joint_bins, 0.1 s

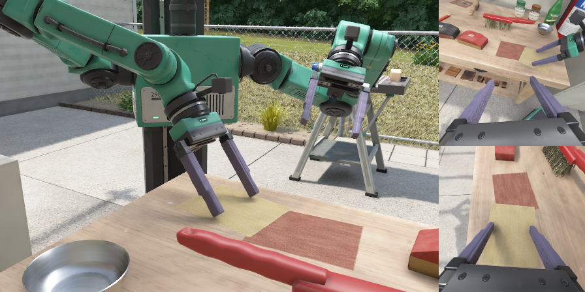R joints -53 145 53 105 -87 36 36, 502 -5 897, 52 36 -77, 57 -82 0, 80. L joints -6 65 32 125 -87 74 2, 424 199 984, 60 -49 -63, -49 -85 20, 80. Torso joints 639. Camera 1002 -173 1143, -92 26 -30, 27 96 2

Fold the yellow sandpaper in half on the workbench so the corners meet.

127 128 128 128 128 127 128 255 128 128 127 128 128 128 128 255 128
